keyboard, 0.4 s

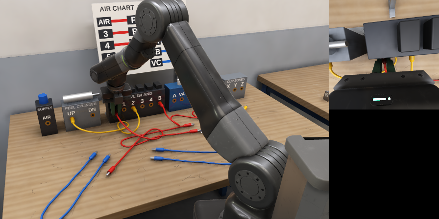R -189 579 1043, -10 97 24, 93 0 38, 12. Base. Camera 642, 1 48 88, 100 -2 0

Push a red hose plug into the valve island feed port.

> s1 z16
